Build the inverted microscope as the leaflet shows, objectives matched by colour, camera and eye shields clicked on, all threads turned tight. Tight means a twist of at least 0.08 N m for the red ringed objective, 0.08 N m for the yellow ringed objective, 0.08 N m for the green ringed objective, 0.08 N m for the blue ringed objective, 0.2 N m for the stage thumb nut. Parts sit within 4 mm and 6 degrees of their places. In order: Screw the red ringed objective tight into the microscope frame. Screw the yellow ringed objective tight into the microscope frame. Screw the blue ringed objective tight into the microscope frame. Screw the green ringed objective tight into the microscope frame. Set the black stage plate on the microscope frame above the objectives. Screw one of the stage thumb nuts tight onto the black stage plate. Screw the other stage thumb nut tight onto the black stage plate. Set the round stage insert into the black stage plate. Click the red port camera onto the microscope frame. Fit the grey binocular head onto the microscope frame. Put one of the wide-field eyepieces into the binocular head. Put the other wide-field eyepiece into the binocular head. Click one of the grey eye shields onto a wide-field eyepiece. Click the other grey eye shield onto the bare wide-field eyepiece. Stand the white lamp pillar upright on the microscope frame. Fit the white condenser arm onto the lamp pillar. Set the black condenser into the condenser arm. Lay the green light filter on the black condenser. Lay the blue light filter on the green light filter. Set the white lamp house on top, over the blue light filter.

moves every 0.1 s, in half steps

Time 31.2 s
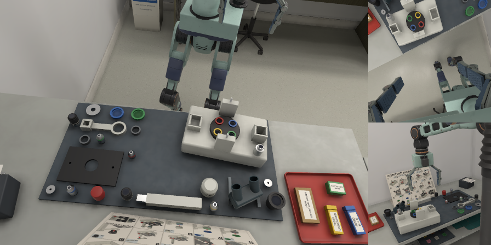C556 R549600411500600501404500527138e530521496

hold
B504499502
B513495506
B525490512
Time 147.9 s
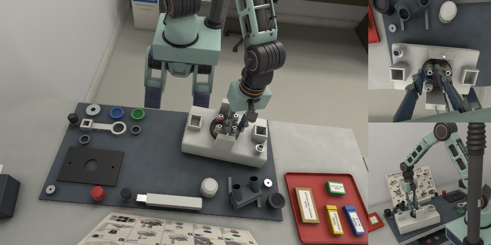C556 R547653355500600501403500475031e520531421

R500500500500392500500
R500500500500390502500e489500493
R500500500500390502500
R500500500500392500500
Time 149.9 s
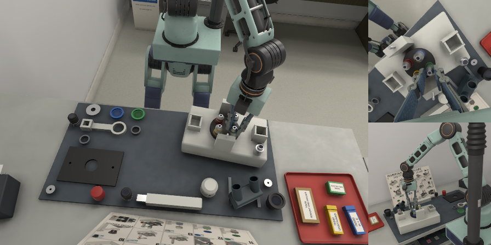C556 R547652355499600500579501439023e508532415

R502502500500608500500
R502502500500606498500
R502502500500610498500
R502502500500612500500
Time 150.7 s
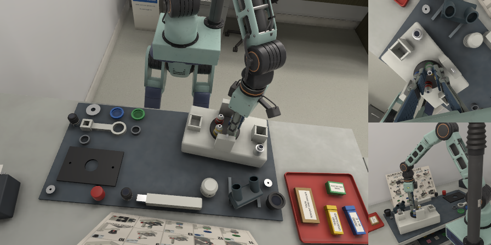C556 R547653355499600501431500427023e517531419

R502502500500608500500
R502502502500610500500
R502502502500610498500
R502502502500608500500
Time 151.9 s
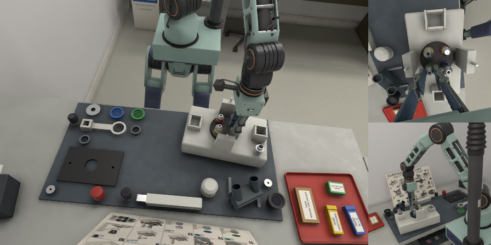C556 R547653355500600500511500599023e530532425

R502500502500562500500
R502500502500522500500
hold
hold
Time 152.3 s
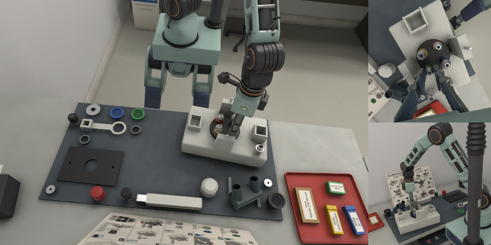C556 R547653355500600500538500592023e532532426

R502500502500498500510
R502500502500498500508
hold
R498500500500500500500
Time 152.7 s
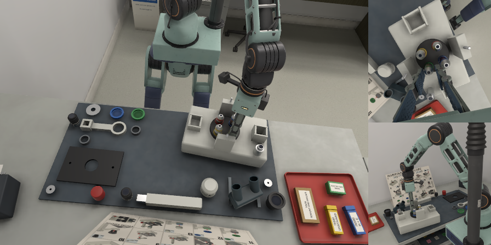C556 R547653355500600500538500593031e532532426

R498500498500492500500
R498500498500454500500
R500500500500414500500
R500498500500394500500e485496493
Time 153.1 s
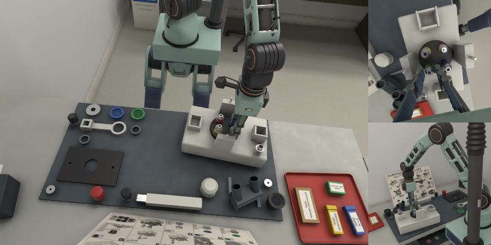C556 R547653355500600500504500600031e530532425

R500500500500392500500
R500500500500392500500
R498500500500392500500
R500500500500390500500
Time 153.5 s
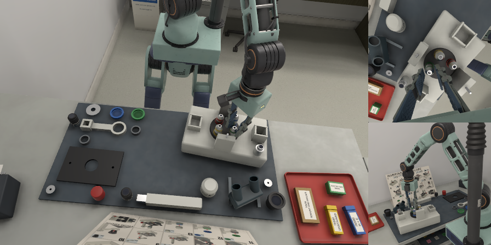C556 R547652355500600501437499578031e526531423

R502500500500392500500
R500500500500392500500
R500500500500392500500
R500500500500392500500
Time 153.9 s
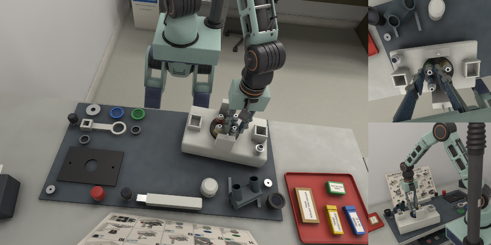C556 R547653355500600501400500506031e522531421

R500500500500390500500
R500500500500392500500
R500500500500394500500
R500500500500392500500
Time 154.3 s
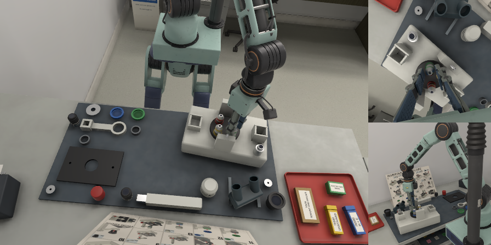C556 R547653355500600501436500423031e517531419

R498500500500390500500
R500500500500390500500
R500500500500390500500
R500500500500390500500
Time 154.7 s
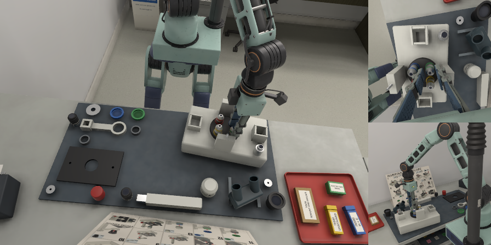C556 R547652355500600501514501401031e513531417

R500500500500392500500
R500500500500394500500
R500500500500390500500
R500500500500392500500e484504495
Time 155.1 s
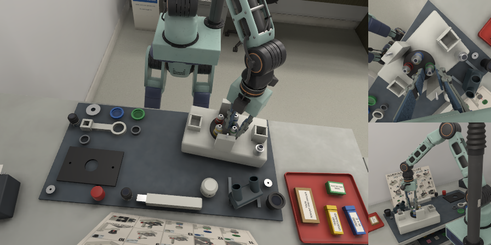C556 R547652355499600501576501435031e508532415

R500500500500398500489
R500500500500438500500
hold
hold
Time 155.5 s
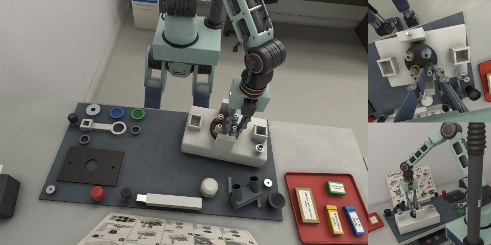C556 R547652355499600501599501489023e506533414

R500500500500508500500
R500500500500546498495
R500500500500586498500
R500500500500604500500
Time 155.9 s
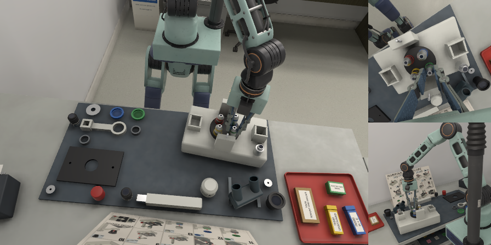C556 R547652355500600501594500466023e507532415

R500500500500608500500
R500500500500608500500
R500500500500608500500
R500500500500608500500
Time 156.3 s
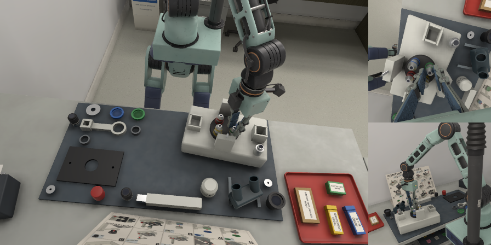C556 R547652355500600501530501405023e512531417

R500500500500608500500
R500500500500606500500
R500500500500608500500
R500500502500606500500
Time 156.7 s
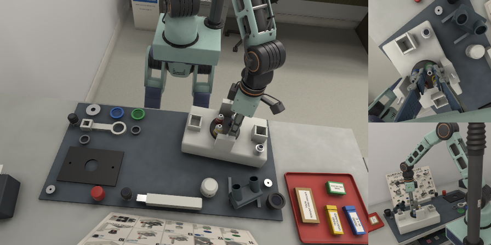C556 R547652355500600500451500413023e516531419

R500500502502608500500
R500500502502608500500
R500500502500610500500
R500500502500608500500
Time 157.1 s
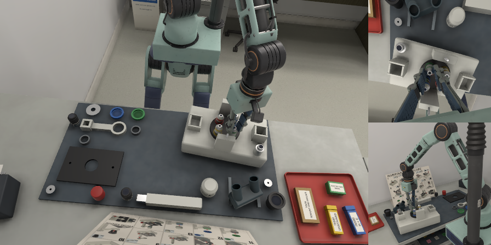C556 R547653355500600500405500468023e520531421

R500500502502608500500
R502500502502608500500
R502500502500608500500e527500510
R502500502500606500500
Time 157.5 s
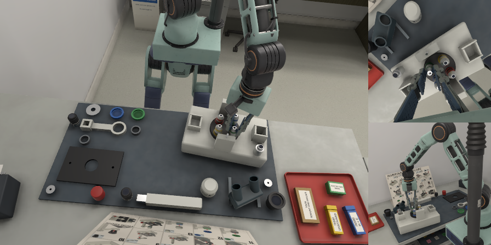C556 R547653355500600501412499548023e525531422

R502500502500604500500
R502500502500596500500
R502500502500588500500
R502500502500572500500
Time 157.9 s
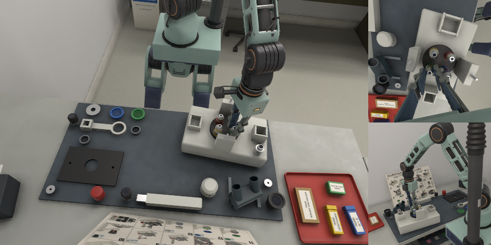C556 R547653355500600501476499597023e529531424

R504500502500556500500
R500500500500482500500
hold
hold
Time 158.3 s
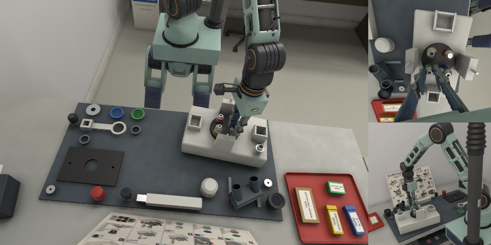C556 R547653355500600501481499598023e529531424

hold
hold
R498500500500514500500
R498500500500528500500
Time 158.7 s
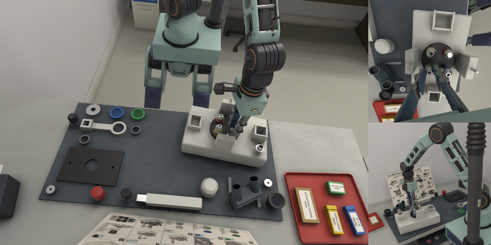C556 R547653355500600501487499599023e530531424

R498500500500522500500
hold
hold
R498500500500502500510
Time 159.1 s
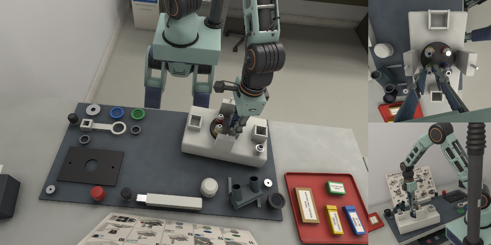C556 R547653355500600501493499600023e530532424

R498500500500502500508
hold
hold
hold
hold
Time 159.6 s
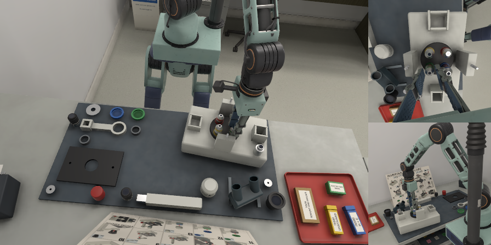C556 R546653355500600501494499600031e530532424

R500478500
R494458502
R467458513
R433472519
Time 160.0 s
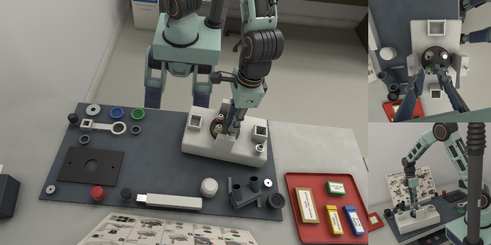C556 R542645357500600500494500600031e526529428

R405486521500502500500
R387498519500504500509
R383508511502504502500
R382514505502504502535
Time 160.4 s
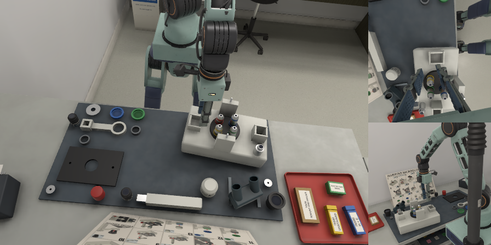C556 R521645360500600500496500600037e517525432

R377516497500504502500
R381516493500504500540
R385520487500504502537
R382522479500506502540
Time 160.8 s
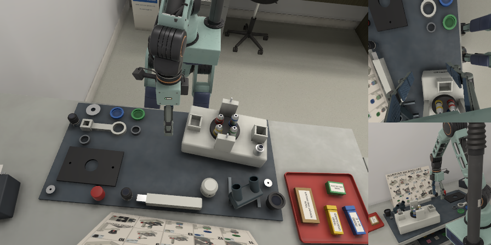C556 R494649359500600501500499600091e511526427

R382522475500506502536
R383522471500504502532
R389524464498504502500
R391526460498506502500
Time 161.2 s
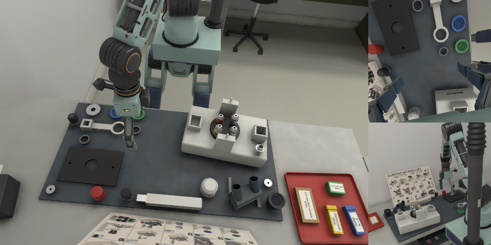C556 R469654353500600501503499600137e505532414

R390528456
R394528452500504500500
R398530448498504500500
R401536445498504502500
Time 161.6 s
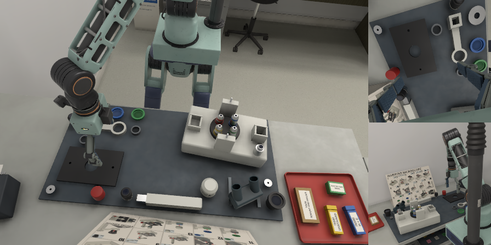C556 R442661341501600502507498600137e493544399

R418540450
R439540459498502502500
R466540475
R489536489
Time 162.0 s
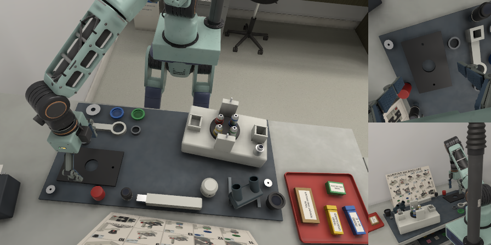C556 R431670334500600502508498600137e483557390

R500520496
R502506498498500500500
hold
hold
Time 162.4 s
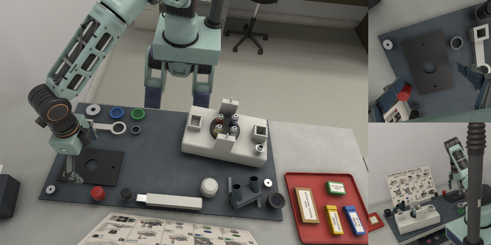C556 R431672333500600501508499600137e483558389

hold
hold
R500516500
R500534500
R500544500
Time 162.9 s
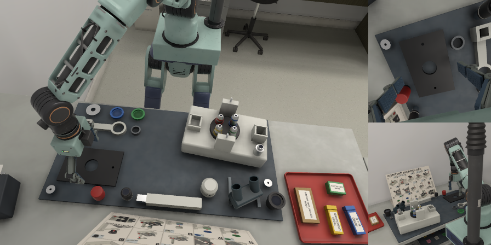C556 R431675333500600501508499600137e482560388

R500546500e501524484
R500538500
R500528500
R500514500
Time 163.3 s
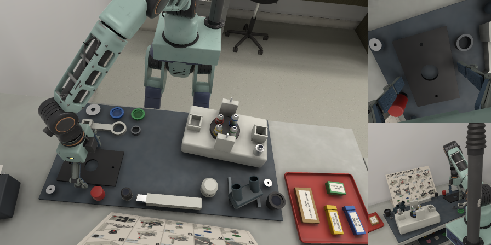C556 R431684333500600501508499600137e482564385

hold
hold
R500500500500500500473
hold
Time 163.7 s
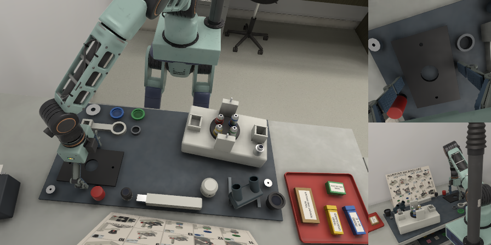C556 R431684333500600501508499600137e482564385

hold
hold
R500500500
hold
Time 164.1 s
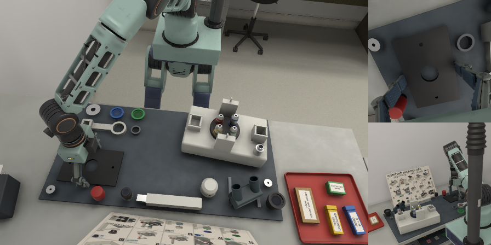C556 R431684333500600501508499600124e482564385

hold
hold
R504478502500498500500
R510454503500494500500
R537436509500488500500
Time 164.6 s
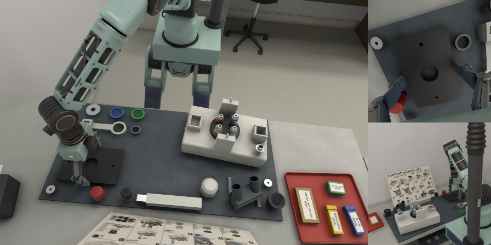C556 R432680334500600501506499600123e483561386

R568432517500480500500
R590434523500472502500
R600440526502466500500
R602446526502462498500
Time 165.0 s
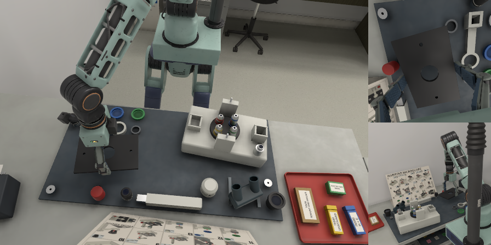C556 R450667338499600500486500599123e494547396

R604448526502460498500
R604452528502458500500
R606452528500454500500
R606454528500454498500
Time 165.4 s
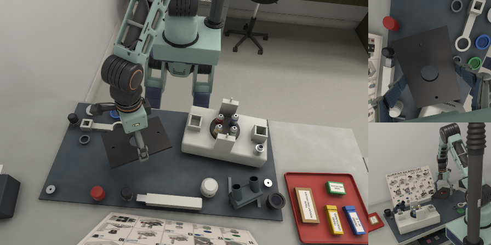C556 R473656344499600500455499589123e504535409

R606454528502452498500
R608456528502452500500
R608458528502454500500
R606462528502454498500
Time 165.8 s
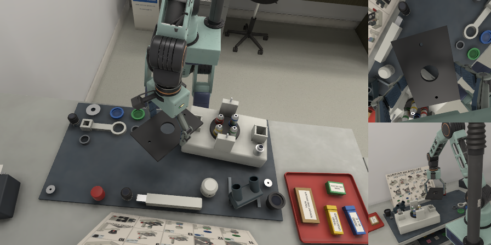C556 R497647350499600500426499567123e509528422

R606462528500454498500
R608464528500458498500
R613464529502462500500
R608470528502466500500
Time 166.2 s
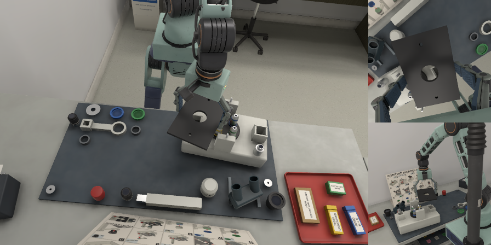C556 R520640357499600501408499539123e512525431

R606476528500468498500
R590490525500476498500
R570504519500484498500
R541518509502490498500
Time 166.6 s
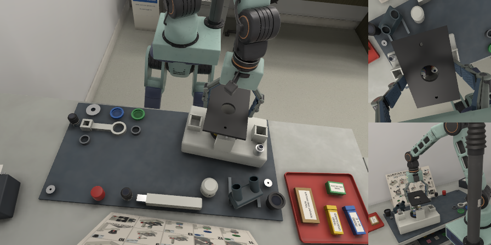C556 R541638362499600500402499521123e515524434

R512526503
R502518500
hold
hold
